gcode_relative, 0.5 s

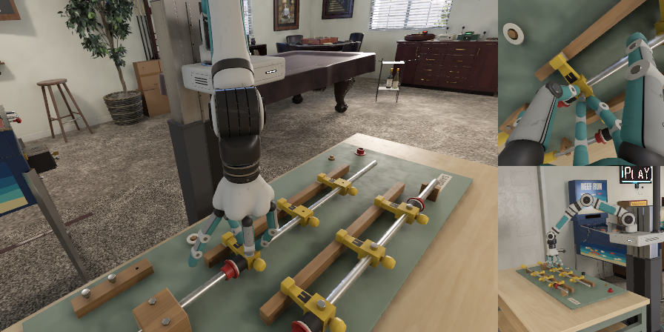R 566 -359 85, 0 0 -100, 100 0 0, 19, tips 0 -17 146, 98 -32 141, 10 14 146, -10 14 146, -99 -32 140. Base. Camera 865 -600 452, -67 58 -47, 67 74 -6

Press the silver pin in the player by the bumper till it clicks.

G91 G1 X-2.5 Y0.3 Z13.4 A0.0 B0.0 C0.0 S18.7
M100 (index) 6.6 -2.5 -5.1
M100 (little) -6.0 -2.0 -5.0
